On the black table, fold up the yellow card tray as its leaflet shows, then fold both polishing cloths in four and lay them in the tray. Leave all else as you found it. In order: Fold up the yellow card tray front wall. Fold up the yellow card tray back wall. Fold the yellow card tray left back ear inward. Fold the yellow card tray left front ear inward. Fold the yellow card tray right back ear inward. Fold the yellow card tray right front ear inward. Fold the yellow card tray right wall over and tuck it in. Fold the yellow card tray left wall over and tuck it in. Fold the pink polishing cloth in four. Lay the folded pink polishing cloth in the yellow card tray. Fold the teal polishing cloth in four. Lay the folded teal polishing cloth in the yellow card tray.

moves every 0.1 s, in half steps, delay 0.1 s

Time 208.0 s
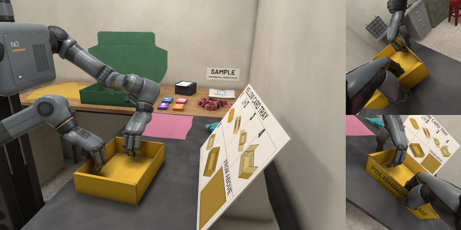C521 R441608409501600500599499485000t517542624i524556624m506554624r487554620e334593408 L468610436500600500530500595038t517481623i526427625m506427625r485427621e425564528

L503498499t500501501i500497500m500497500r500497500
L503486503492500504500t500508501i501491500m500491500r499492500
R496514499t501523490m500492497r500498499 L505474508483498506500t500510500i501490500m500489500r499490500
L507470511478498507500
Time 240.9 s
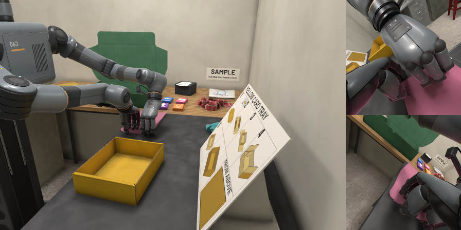C521 R453611490502600508518492598023t516522624i525564624m506559625r486560621e406547387 L476613484501600506520494598020t517473624i525434625m506439625r486441621e419561564

R501506503i500496500m500495500r501494500 Lt500495500m500505500r501506499
Rt500507500i500496500m500495500r501494500 L502506505t500495500i499506500m500506500r501506499
Rt500506500i500496500m500495500r501494499 Lt500495500i499506500m500506500r501506500
Rt500506500i500495500m500495500r501494499 Lt500495500i499506500m500506500
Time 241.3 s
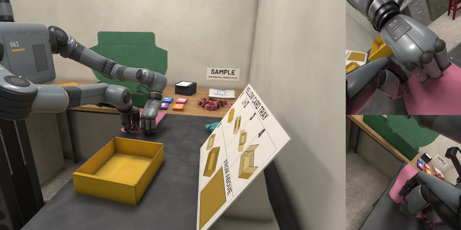C521 R453611490502600508518492598012t517528624i525559625m506553625r487552621e406547387 L476613484501600506520494598008t517467624i525440625m506445625r487449621e419561564

Rt500507500i500495500m500495500r500495500 Lt500495500i499507499m500506499r500504500
Rt500507500i500495500m500496500 Lt500495500i499507499m500506499
Rt500508500i500495500 Lt500494499i499507499
R500506500t501509499i500495500 Lt500495499i499506499
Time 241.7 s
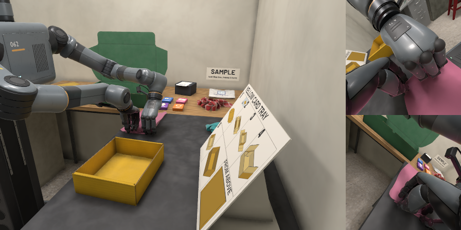C521 R453611490502600508518491598001t516533624i524554625m506548625r487548621e406547387 L476613484501600506520494598000t517464624i524446625m506449626r487453621e419561564

Rt501509499i500495499 L502506501t500498499i499506499
Rt501508499i500495499 Lt501489497i500505498m500505498
Rt500507499 Lt502479492i499510495m500507496
Rt500508499 Lt503469487i499515493m500510495
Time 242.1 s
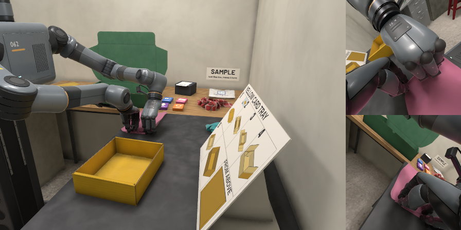C521 R453611490502600509518491598000t516539625i524550625m506548625r487547621e406547387 L476613484501600506520493598000t517463624i524449625m506450626r487453621e419561564

Rt501511496i500495498m500497498 Li499515493
Rt503521492i499489496m500494497
Rt505530486i499484493m500491495
Ri499484493
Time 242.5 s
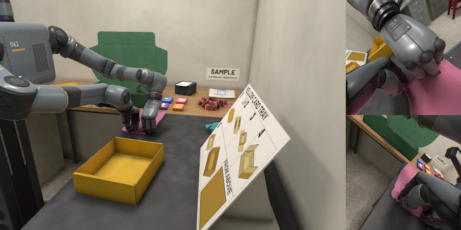C521 R453612490502600509518491598000t515543623i524549625m506547624r487547621e406547387 L476613484501600506520493598000t518461624i524449625m506449626r487453621e419561564

hold
hold
R500496500t505526488i499486494r500501500
R500488500t503513494i500496498m500503500r499508501
R501484498504500500500t502490500i501515502m500520503r498524503
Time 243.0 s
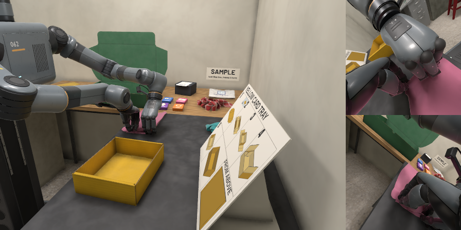C521 R453610490502600509518491598000t515543623i524549624m506549625r487550621e406547387 L476613484501600506520493598000t518461624i524449625m506449626r487453621e419561564

R503488499507500498500t502480501i502524501m500527500r498524500
R501494498509500499500t501476501i502525499
R501498498509500499500t500481500m500512498
R501500498507500498500r499505499 L501506503
